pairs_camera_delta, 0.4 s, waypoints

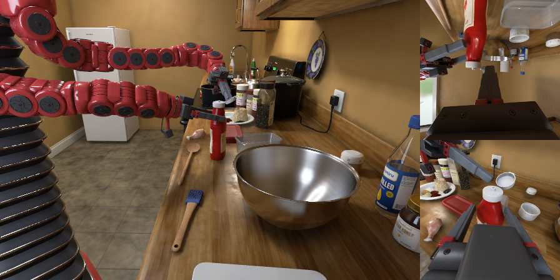R 18 -80 819, 84 12 53, 47 32 -82, 68. L 64 -143 837, 20 72 -66, 95 1 30, 0. Camera 374, 0 -93 -37

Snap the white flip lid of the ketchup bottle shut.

R: position x=+6 y=-3 z=+3 rotation rx=+0.0 ry=+0.3 rz=+0.1 | L: position x=+0 y=-1 z=+0 grip=+1
